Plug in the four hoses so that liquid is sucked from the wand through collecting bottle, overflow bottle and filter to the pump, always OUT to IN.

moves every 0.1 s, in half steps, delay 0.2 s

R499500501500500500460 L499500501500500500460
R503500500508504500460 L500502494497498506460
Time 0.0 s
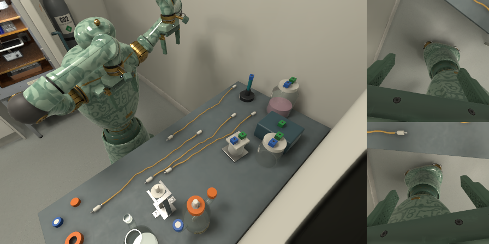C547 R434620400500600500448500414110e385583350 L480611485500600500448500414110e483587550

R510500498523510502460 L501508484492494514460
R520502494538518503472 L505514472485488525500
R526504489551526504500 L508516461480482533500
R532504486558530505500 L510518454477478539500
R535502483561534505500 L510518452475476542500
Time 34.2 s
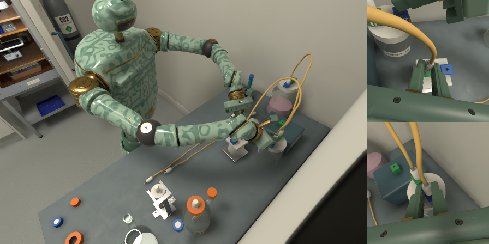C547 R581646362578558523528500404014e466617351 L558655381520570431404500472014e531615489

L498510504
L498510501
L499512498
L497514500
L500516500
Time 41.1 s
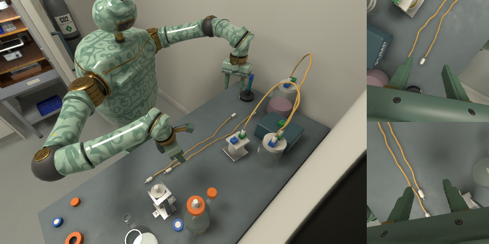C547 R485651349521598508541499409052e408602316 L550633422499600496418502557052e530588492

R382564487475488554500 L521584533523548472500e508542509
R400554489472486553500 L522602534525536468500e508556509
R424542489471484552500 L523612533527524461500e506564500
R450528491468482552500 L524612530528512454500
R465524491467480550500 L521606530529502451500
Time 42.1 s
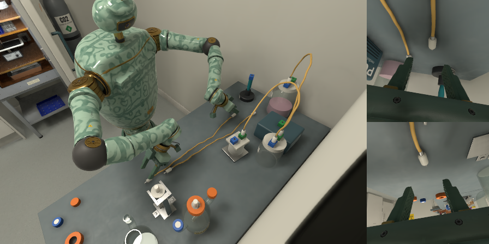C547 R450675344447573456564499423052e432601322 L560678437560572534451499587052e530611486

R498512501
hold
hold
R502512499502498499475 L504514505500502500480
R503526500 L511528506
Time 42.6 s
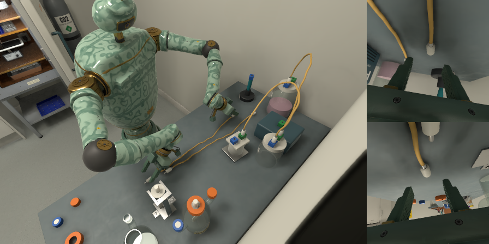C547 R450681344446571454564500424052e436607324 L560681437562570535451500587052e529614484

R503530500 L509536508
R500528500 L505532503
R500524500 L498528501
R500518500 L498520501
L498510501
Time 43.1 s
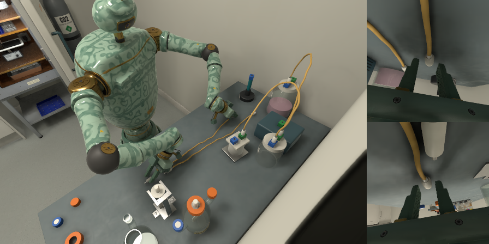C547 R450688343447571454565500424027e437611324 L562688439562570535451500587032e529619485

hold
R498500501
R498500501500500500473 L500500500498500501468
hold
L500500500500500500500
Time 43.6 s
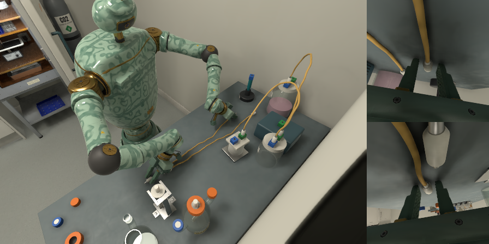C547 R450690343447571454565500424022e437613324 L562690439562571535451500587032e528621485

hold
hold
hold
R514476501505500496500 L497486500498500504500
R530448503508500491500 L495470497495500510500
R545424506517500480500 L489450494490500516500
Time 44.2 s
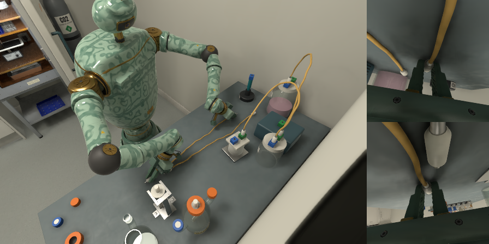C547 R451690343447571454565500424014e437613325 L562690439562571534451500587014e528621485

R555414508526500469500 L482442489486500523500
R556414506534502460500 L476438484483496529500
R555420508538504456500 L474442483482490531500
R551428506540506454500 L473444481481484533500
R548436506538508453500 L470446478478482533500
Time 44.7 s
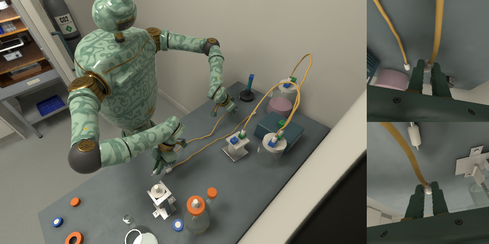C547 R462671345464588469565500424014e427602320 L559678436549583527450500587014e531613490

R544440504537510451500 L469448477478480533500
R542444503536510453500 L469448477477478531500
R541446501534510451500 L468448472472474532500
R541446501534510451500 L467444468470472532500
R540448500532512451500 L465442464467470532500
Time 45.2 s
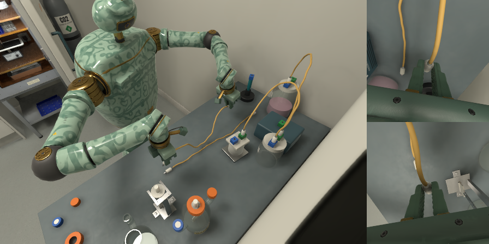C547 R475655346504600503559500419014e407602316 L551665431519597515436500577014e532605493

R538450498528514454500 L466440458464468532500
R534456494521514463500 L468438454463464530500
R530464489514514474500 L468436451460462527500
R526474488508516488500 L469436447459462523500
R525482486503518495500 L471434443461460519500
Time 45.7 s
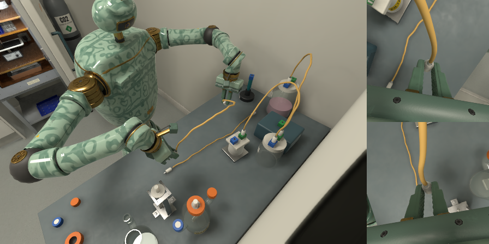C547 R485642346544586525550500413014e391604316 L543650420491599486417500555014e532602498

R525494483500518500500 L473430433467456513500
R523508480500518500500 L473428427475454508500
R520524480500516500500 L476436430486458505500
R515532484500512500500 L480450443493468501500
R506524492 L488472468499482498500
